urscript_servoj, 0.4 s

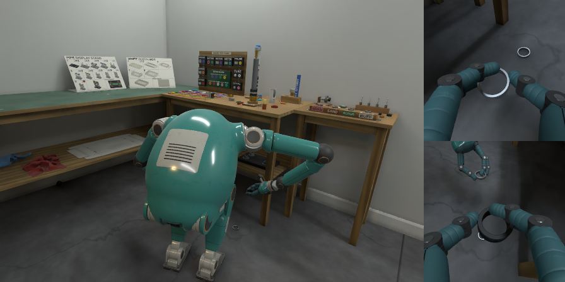R joints 18 91 -34 124 24 14 90, 358 -220 305, 31 78 -54, 95 -26 17, 26, tips 0 -28 146, 12 2 144, -12 29 146. L joints 48 50 -57 101 -137 7 -123, 398 33 167, 30 -78 -55, -95 -23 -19, 23, tips 0 25 145, 12 -2 145, -12 -27 147. Torso joints 26. Base. Camera -993 -399 1074, 90 29 -32, 32 -95 3
servoj([0.3086, 1.5951, -0.6007, 2.1631, 0.4167, 0.2521, 1.5703]) # right
rq_move(203) # right
set_thumb([0.000, -0.028, 0.146]) # right
set_index([0.012, 0.002, 0.144]) # right
set_middle([-0.012, 0.029, 0.146]) # right
servoj([0.8381, 0.8807, -0.9932, 1.7616, -2.3888, 0.1181, -2.1506]) # left
rq_move(209) # left
set_thumb([0.000, 0.025, 0.145]) # left
set_index([0.012, -0.002, 0.145]) # left
set_middle([-0.012, -0.027, 0.147]) # left
set_torso([0.026])
set_base([0.000, 0.000, 0.0000])

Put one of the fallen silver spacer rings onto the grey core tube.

servoj([0.3087, 1.5954, -0.6005, 2.1636, 0.4169, 0.2512, 1.5704]) # right
rq_move(233) # right
set_thumb([0.000, -0.021, 0.143]) # right
set_middle([-0.012, 0.018, 0.144]) # right
servoj([0.7246, 1.1491, -0.8462, 2.0209, -2.3255, 0.1265, -2.0777]) # left
rq_move(238) # left
set_thumb([0.000, 0.020, 0.144]) # left
set_middle([-0.012, -0.018, 0.145]) # left
